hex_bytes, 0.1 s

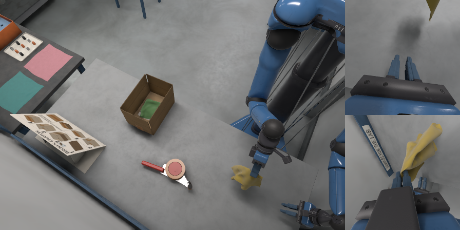R 301 951 173, -17 80 -58, 49 58 65, 8. L 478 1146 42, -59 77 26, 40 -1 92, 19. Base. Camera 1239, -4 90 43, 100 5 0

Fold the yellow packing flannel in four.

800800800800800800F41800800800800800800CBE800800800
